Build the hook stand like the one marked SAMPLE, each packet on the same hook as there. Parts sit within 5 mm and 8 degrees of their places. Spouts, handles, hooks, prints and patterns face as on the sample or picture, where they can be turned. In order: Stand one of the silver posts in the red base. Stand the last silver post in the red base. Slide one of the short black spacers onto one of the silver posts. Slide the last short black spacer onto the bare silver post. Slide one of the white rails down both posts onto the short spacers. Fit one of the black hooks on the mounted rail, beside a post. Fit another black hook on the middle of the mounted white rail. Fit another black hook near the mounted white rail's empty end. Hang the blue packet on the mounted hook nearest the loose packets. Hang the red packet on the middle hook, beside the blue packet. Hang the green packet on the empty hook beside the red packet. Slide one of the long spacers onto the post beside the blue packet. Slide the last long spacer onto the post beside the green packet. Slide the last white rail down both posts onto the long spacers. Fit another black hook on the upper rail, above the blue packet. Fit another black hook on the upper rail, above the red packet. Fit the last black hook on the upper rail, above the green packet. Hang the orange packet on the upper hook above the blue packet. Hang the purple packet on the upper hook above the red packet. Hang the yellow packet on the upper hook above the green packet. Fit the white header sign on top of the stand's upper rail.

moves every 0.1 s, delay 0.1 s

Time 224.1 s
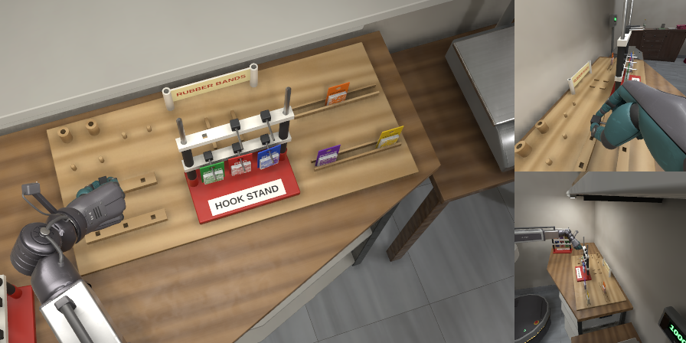C569 R427798361480577561595500532000t515537621i516563622m507532570r492529565l483531557e427761299

R535465496
R536466496
R537467496
R537467497500500499500
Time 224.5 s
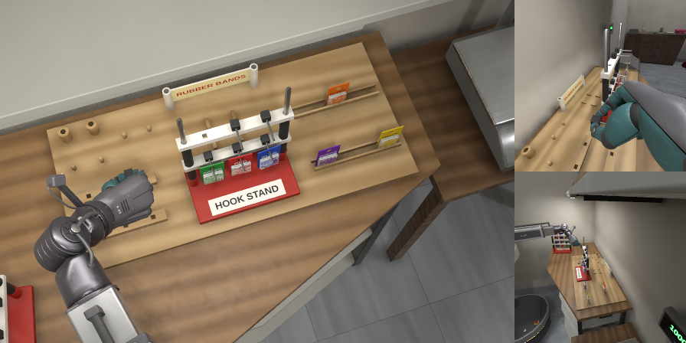C569 R442782359480577560595499533000t515537621i516563622m507532570r492529565l483531557e441748296

R538468499
R539469501
R539470505
R539473510
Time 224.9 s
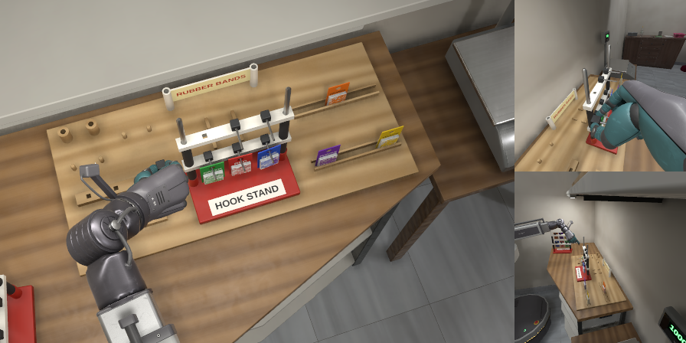C569 R459768358480577560594499533000t515537621i516563622m507532570r492529565l483531557e455737294

R535480519501501499500
R529488527501502499500
R516501530
R506511527501501500500
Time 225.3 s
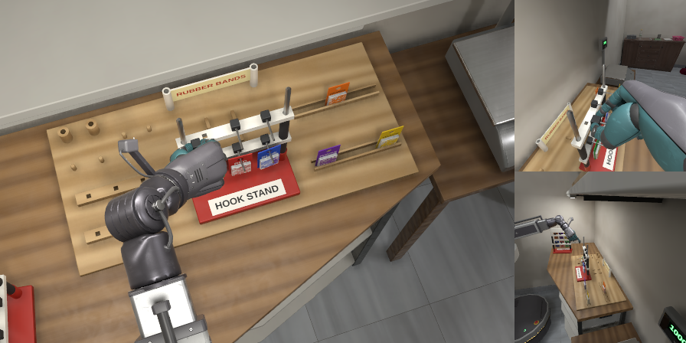C569 R474759365481577561595498532000t515537621i516563622m507532570r492529565l483531557e466729301

R500514519
R498513511
R498508505
hold
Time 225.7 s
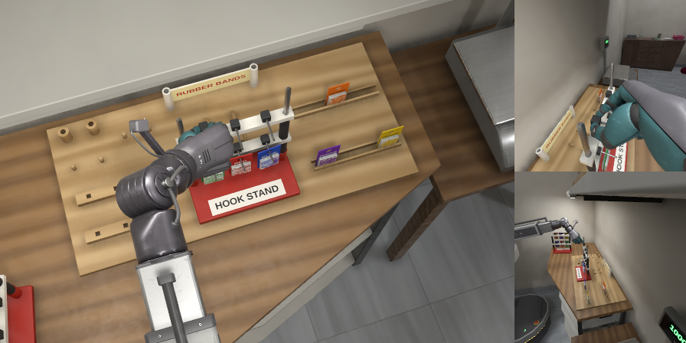C569 R475764374482577561595498531000t515537621i516563622m507532570r492529565l483531557e467733308

hold
hold
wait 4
R500502501
R499504500499500499500
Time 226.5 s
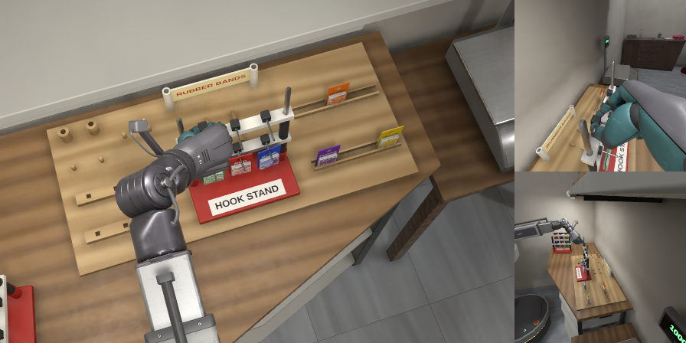C569 R475764374482577562595498531000t515537621i516563622m507532570r492529565l483531557e466734309

R499505500
R500506501499500499500
R500506501
R500505501
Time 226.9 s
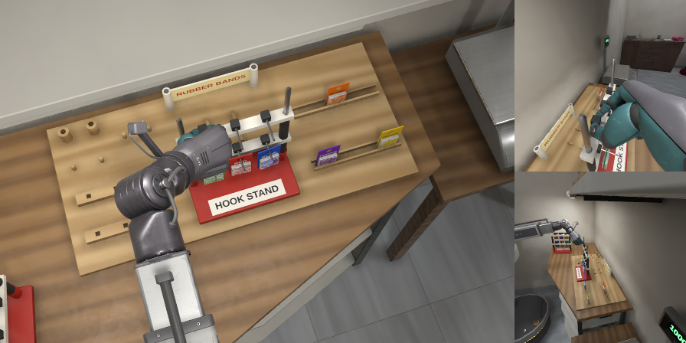C569 R475767374483578561595497531000t515537621i516563622m507532570r492529565l483531557e466736309

R500505501
R501506501
R500500501
hold
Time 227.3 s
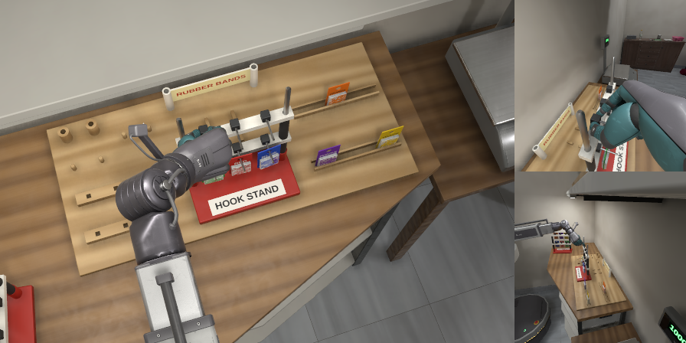C569 R475768374483578561595496531000t518538620i516564622m507532570r492529565l483531557e466737309

hold
hold
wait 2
R501496501
R501493501t499507498i501490498r499500498
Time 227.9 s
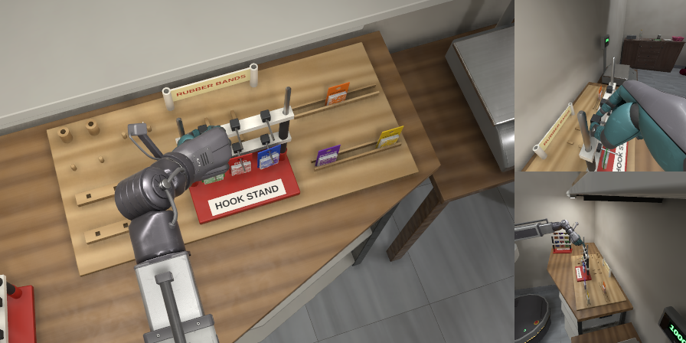C569 R475768374483578561595497531000t516537621i516564622m507532570r492529565l483531557e466737309

R501493501499501500500
R501494501
Rt501511497i502490498
hold
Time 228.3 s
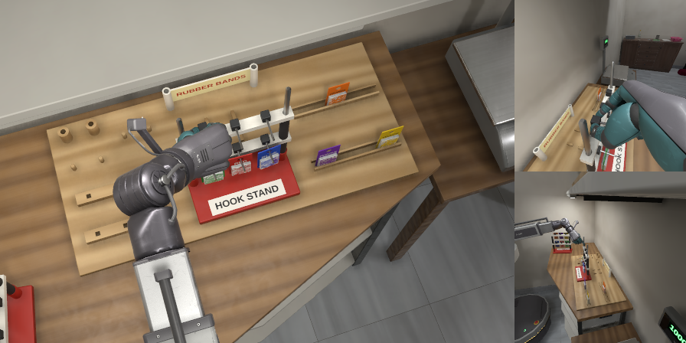C569 R475764374484578560595497530000t515536621i516563622m507532570r492529564l483531557e466734309

R500500501t501513496i501489497
hold
Rt501510497i501491498
R500503501t502511496i502489497
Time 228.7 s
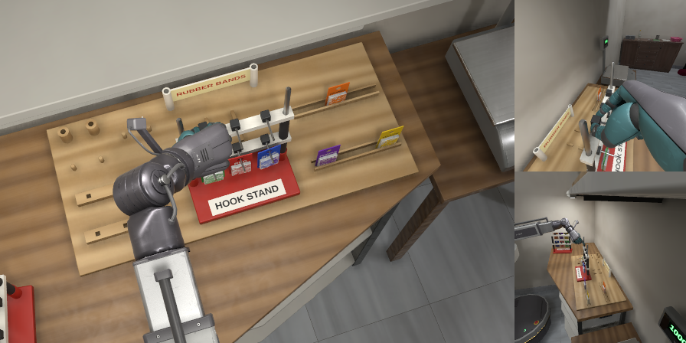C569 R475764374484578560595497530000t515537622i516563622m507532570r492529564l483531557e466733309

R501505501501501500500i502488497
R501505501
R500505501t502512496
R500505501
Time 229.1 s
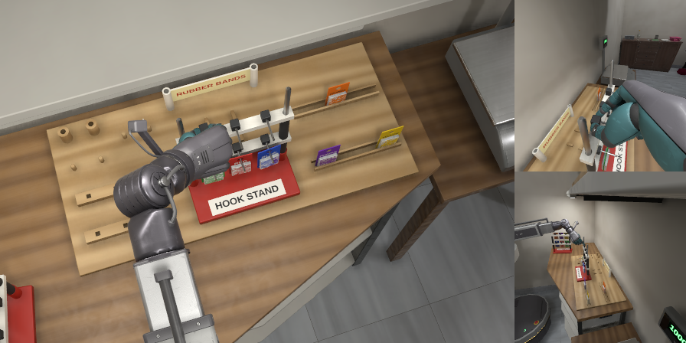C569 R475766374484578561596497529000t515537622i516563622m507532570r492529564l483531557e466735309

R500505501
R501505501
R500500501
hold
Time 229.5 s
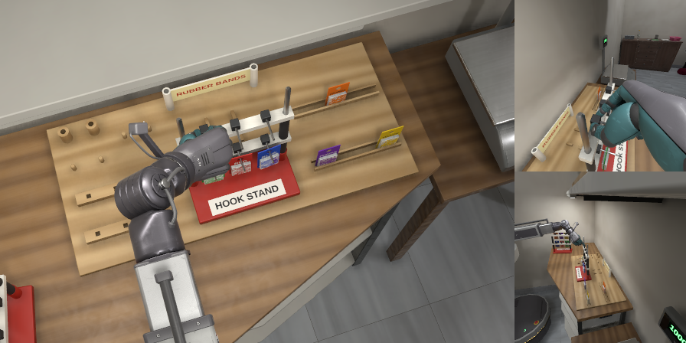C569 R476768374484578561596496529000t516537622i516563622m507532570r492529564l483531557e465737309

hold
hold
hold
hold
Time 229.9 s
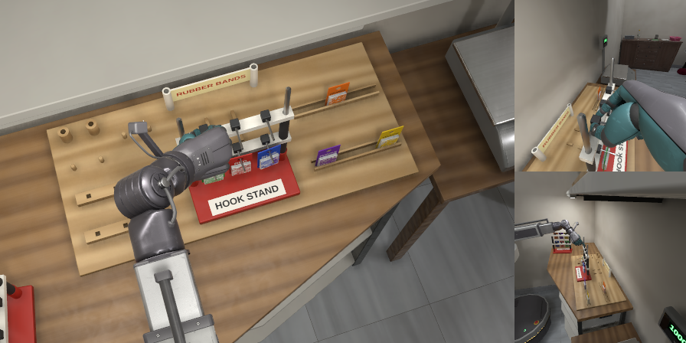C569 R475767374484578561596496529000t515537622i516563622m507532570r492529564l483531557e465736309

hold
R501498501
R501496501
R500497501
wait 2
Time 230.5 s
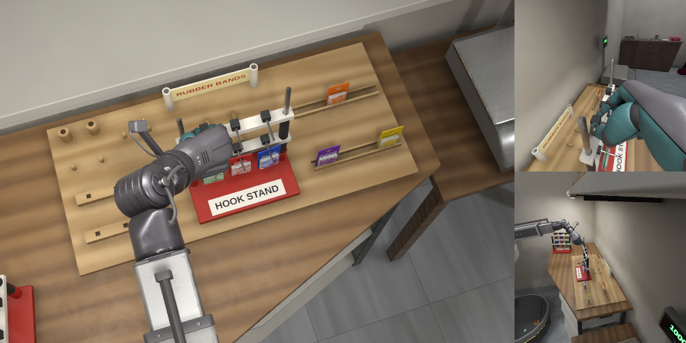C569 R475766374484578561596497529000t515537622i516563622m507532570r492529564l483531557e465735309

hold
R500501501500501500500
R498502500
R497503499500501500500
R498505500
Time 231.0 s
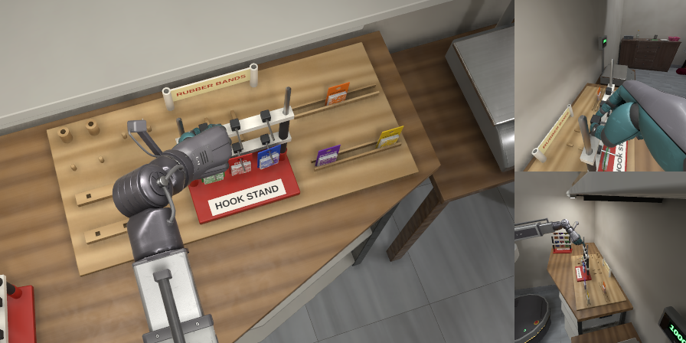C569 R475767374485578561596496529000t515537622i516563622m507532570r492529564l483531557e465736309

R499506501
R500506501
R500506501
R500506501t502513495
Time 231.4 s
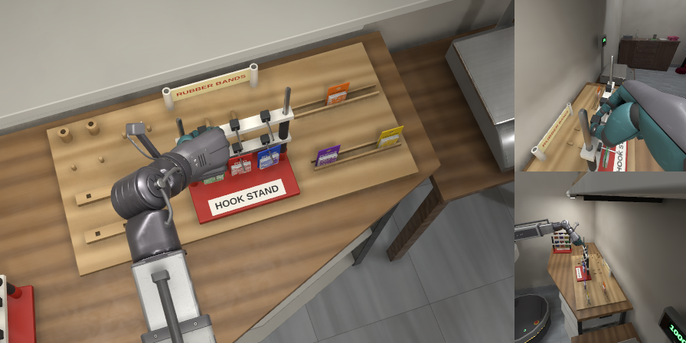C569 R475769374485577561596496528000t515537622i516563622m507532570r492529564l483531557e464738309

R500504500
hold
hold
hold
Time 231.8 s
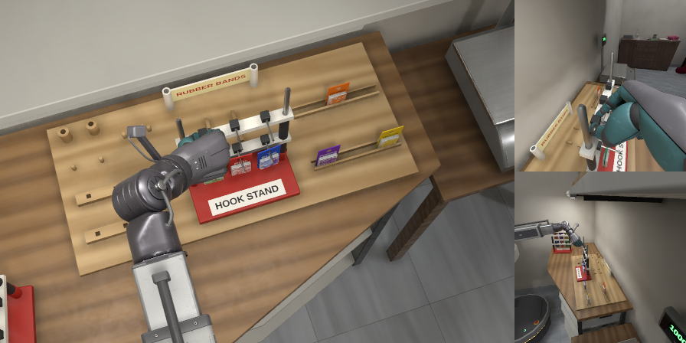C569 R475770374485578561596496528000t515537622i516563622m507532570r492529564l483531557e464739309

Rt501507498i500494499r500500499
Rt501500500i500501500r500500499l499500500
Rt500499500r499500500l499500500
Rr499500500l501500500
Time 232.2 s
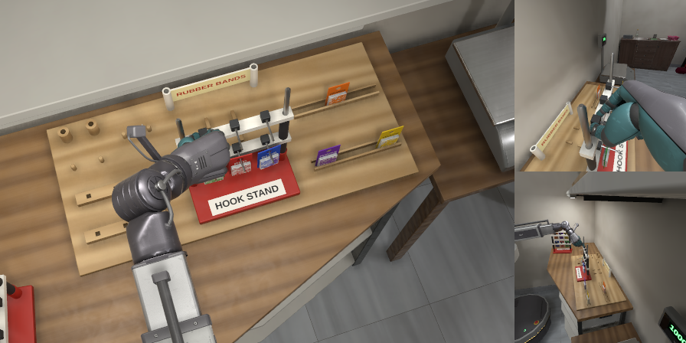C569 R475770374485578561596496528000t515537622i515565623m507532570r492529564l483531556e464739309

Rt500499500i500500499r500500501l501500500
R500501501t500499500i500501500r501500500
Rt500497500i500502500
Ri500503500r500500499
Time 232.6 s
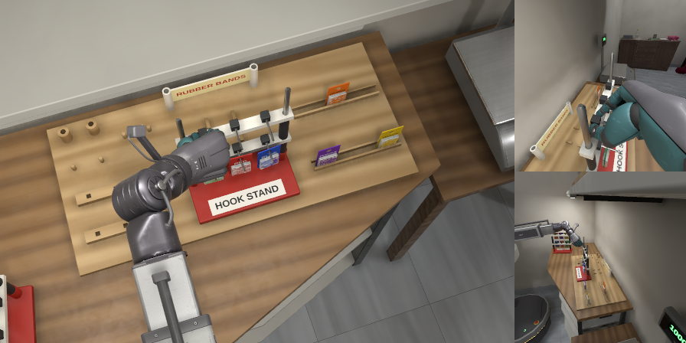C569 R475770374485578561596496528000t515535622i516566623m507532570r492529565l482531556e464739309

R500500501t500498500i500502500
Ri500501500m500500501r499500500l500500501
Rt500496500i500501500m500500503r500501505l500500506
Rt500495500i499502500m500502511r500501506l500499508
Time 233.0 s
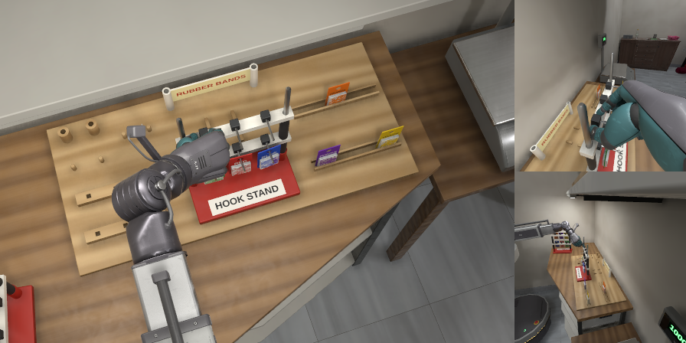C569 R474771374485578561596496528002t515533622i516568623m507532570r492529565l482531556e464739309

Rt500495500m500502508l500500507
Ri499500500m500501506r500500506l500502509
Ri500499500m500501506r500500505
Ri500498500r500501503
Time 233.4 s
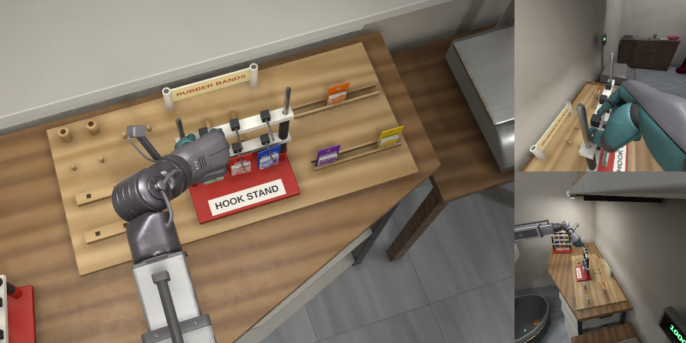C569 R474771374485578561596496528008t515528622i515570623m507534579r492529572l482531564e464739309

Ri500498500r499501502
Rm499501502r499501501
Rm499501502
Rm500501502
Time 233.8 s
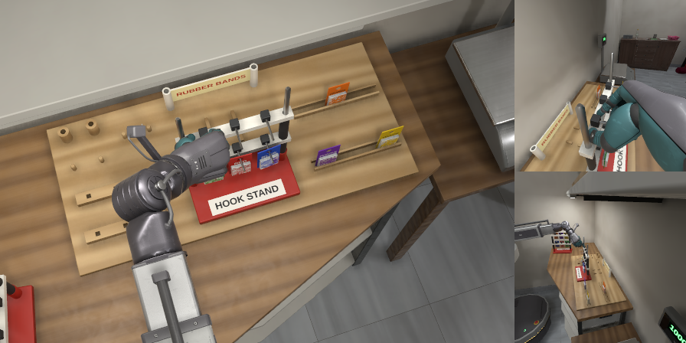C569 R474771374485578561596496528008t515528622i515567623m506534584r491531577l482532569e464739309

Rm500501501
R501496498t500501500m500501502r500501501l501500502
R502489492t501505498i501495499m500501500r500501500l501500501
R504485489499499500500t501510497i501490498m500499497r500499496l501499498
R505485490499497499500t501512496i502488498m500498496l502499496
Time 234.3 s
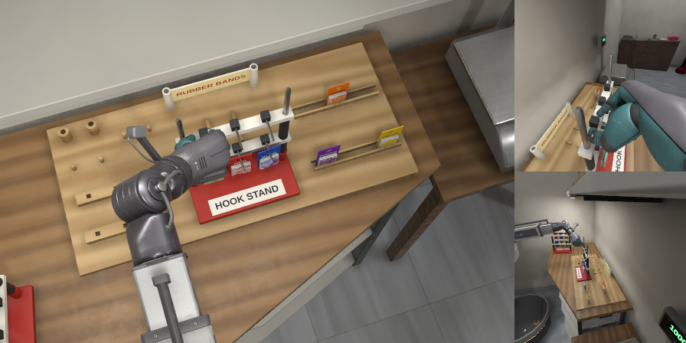C569 R475768372485578561596496528007t515529622i515566623m506536586r491531578l482532570e465737307

R513486493497493497500t499498501i499503500m500501501r500500501l500500501
R525487497495489496500t499497501i499506501m500501503r500501502
R536489502494486495500t499493503r500501503l500501502
R545492508494484495500t500496501i500501500l500501502
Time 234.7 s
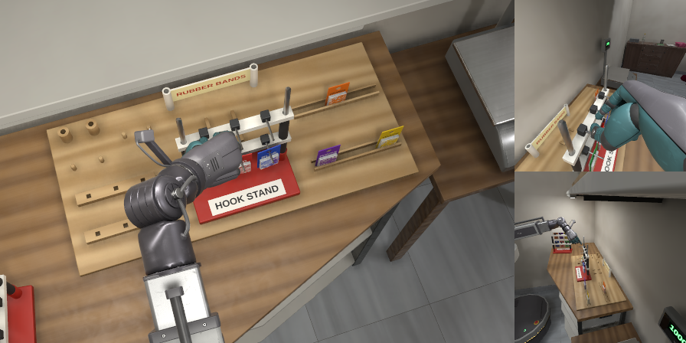C569 R481762369482581556592494538000t515534621i516562622m506536585r491531577l482532569e472731304

R549496512494484495500t500497501
R551501516494485494500
R549505519495485494500i500499500
R548508522495485493500l501500500
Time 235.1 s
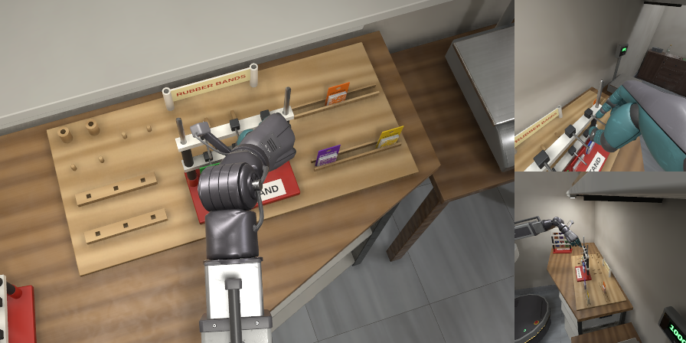C569 R501760373477587543580492559004t515530622i516563622m506536587r491531578l481532571e494727308

R545512525496484493500
R542516528496484493500i499502501
R538520531496484492500
R534523533497484492500
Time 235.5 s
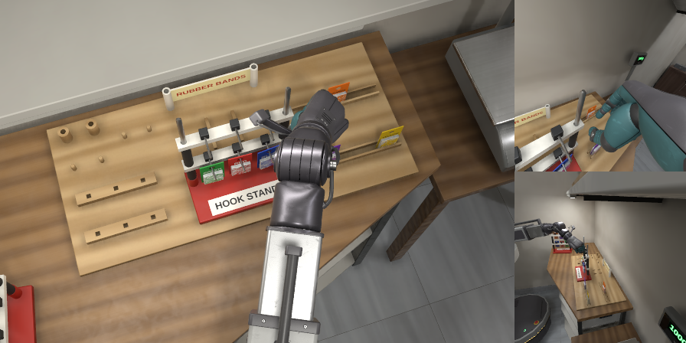C569 R522765383477592531563490577005t515530622i516563622m506536587r491531578l482532570e515729320

R528526534497485492500
R523530536497485492500
R518532538497484492500
R513534538497484491500
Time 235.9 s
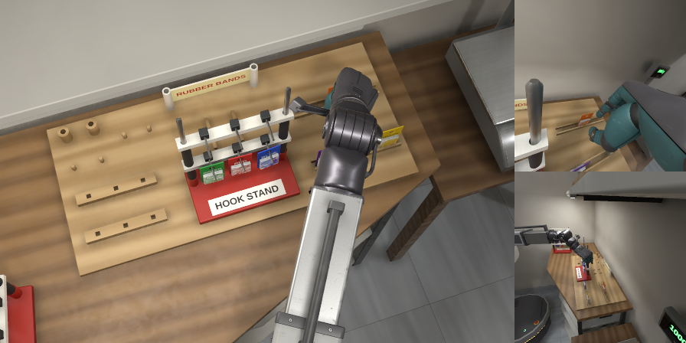C569 R535777397481596521541488590006t515530622i515565623m506536587r491531578l482532570e530737336

R507537538498485491500
R502539537498485491500
R499538533497485491500
R495536527497486492500
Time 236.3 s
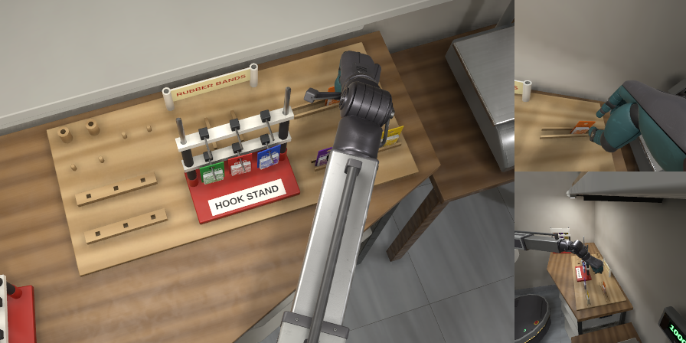C569 R540792414490599514517488598006t515530622i515565623m506536587r491531578l482532570e538748354

R494532518498490494500
R496526509499494497500
R498522503500497499500
R499517500
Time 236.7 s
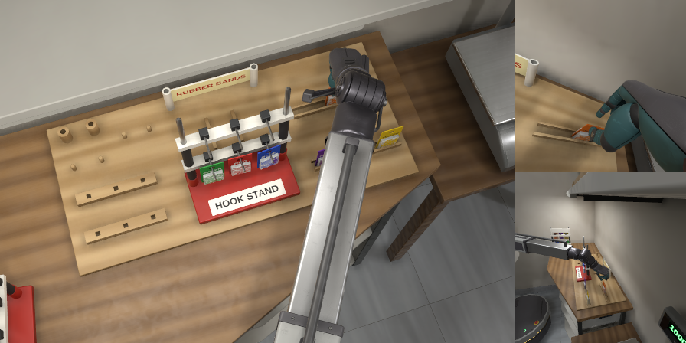C569 R539806422497600509501491600006t515530622i515565623m506536587r491531578l482532570e538759365

R499512499
R499505500
hold
hold
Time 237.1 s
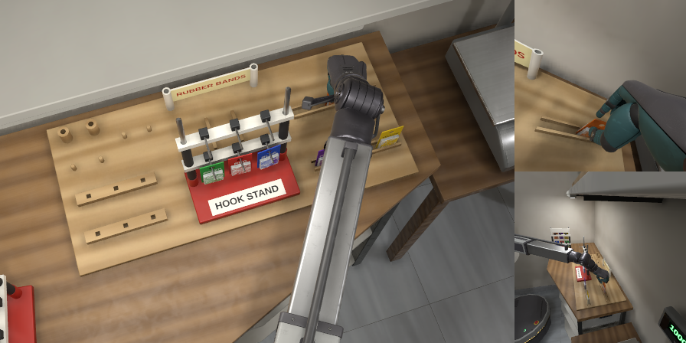C569 R539812422497599510500490600006t515530622i515565623m506536587r491531578l482532570e538764364

R500500500
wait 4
Rt501507499i502495499
hold
Rt501507500i502495499
Rt501507500i502495499
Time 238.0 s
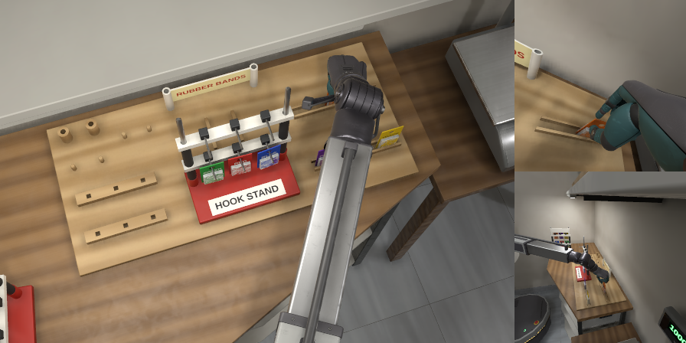C569 R539812422497599510500490600000t515534621i517561622m506536587r491531578l482532570e538764364

Rt501507499i502495499
Rt501508498i501495498
Ri501495498
Rt501507498i501495498
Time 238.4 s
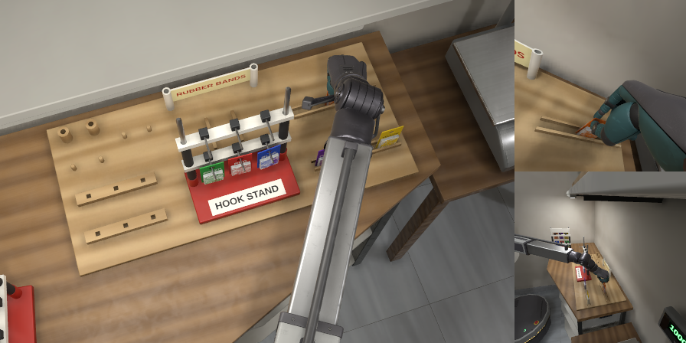C569 R539812422497599510500490600000t517541621i519556621m506536587r491531578l482532570e538764364

Rt501510497i501495498
Ri501495498
Rt500512495
Rt500512494
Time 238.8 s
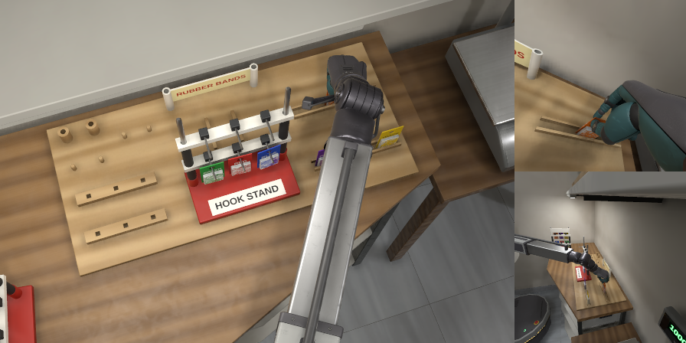C569 R539812422497599510500490600000t517542621i520556620m506536587r491531578l482532570e538764364

R499498500t500513494
R499491500
R500484500
R500478497
